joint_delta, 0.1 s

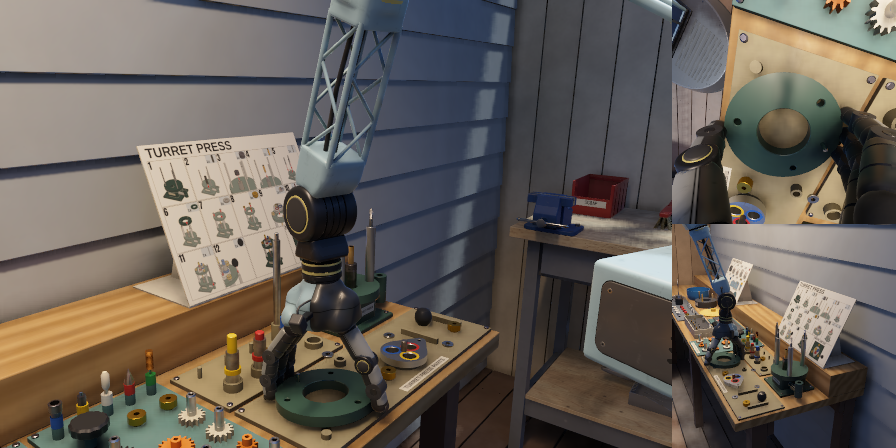R joints -26 54 -6 107 13 23 -28, 624 218 27, -5 -2 -100, 79 61 -5, 152, tips 0 -89 177, 30 80 179, 0 86 179, -30 80 178. Torso joints 695. Camera -99 604 488, 85 -47 -24, -48 -88 2

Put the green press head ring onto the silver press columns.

R495479494510505510498485t500524506i500487503m500488503r500485503
